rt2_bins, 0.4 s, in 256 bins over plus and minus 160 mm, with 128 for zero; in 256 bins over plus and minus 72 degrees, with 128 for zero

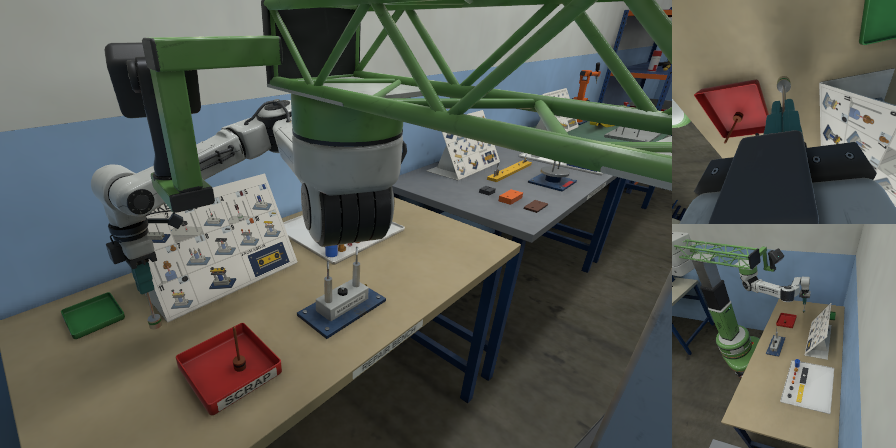R 724 239 990, 0 0 -100, 99 12 0, 5. Base. Camera -74 302 1484, 73 -51 -45, -58 -82 0

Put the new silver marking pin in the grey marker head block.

0 128 128 128 128 128 128 255 128 42 128
